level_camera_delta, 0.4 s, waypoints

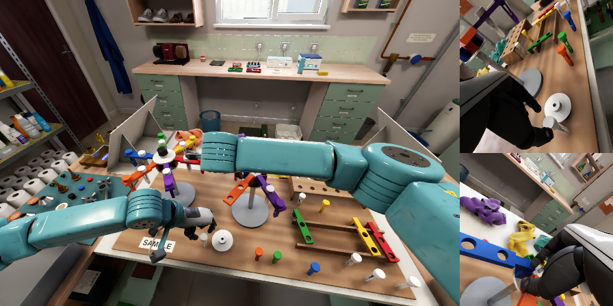R 42 375 352, 9 99 14, 53 -16 83, 10, tips 15 29 124, 15 65 125, 6 43 74. L -83 525 231, 0 100 0, -89 0 -46, 18, tips 14 -24 124, 15 -70 125, 7 -44 74. Base. Head 8 41. Camera 631, 0 65 76, 100 0 0

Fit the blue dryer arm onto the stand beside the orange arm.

R501512498499500500501t500500500i500499500m500501501 L500500500500500500501t500500500i500500500m500500500 B500500500
